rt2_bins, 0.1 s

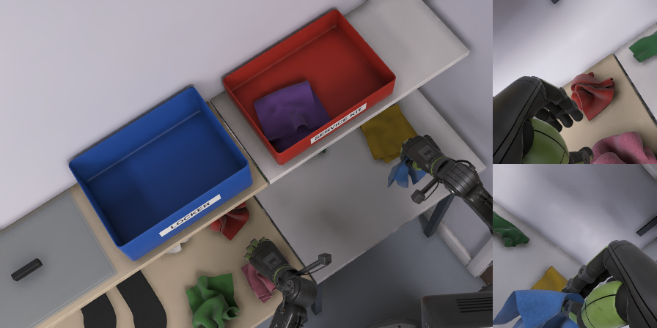R 487 -279 193, 28 -1 -96, 96 -2 28, 0, tips 15 37 124, 22 51 126, 4 50 125, -13 47 122, -27 49 109. L 493 165 141, 27 2 -96, -96 -8 -27, 33, tips 15 -23 124, 21 -71 125, 4 -71 125, -12 -71 122, -28 -73 109. Base. Camera 51 321 1932, 36 -13 -92, -55 -83 -10

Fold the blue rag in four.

0 128 130 133 128 126 128 255 128 128 128 128 128 128 128 128 128 128 128 128 128 128 128 128 128 128 128 128 128 168 128 128 128 128 128 128 128 128 128 128 128 128 128 128 128 128 128 128
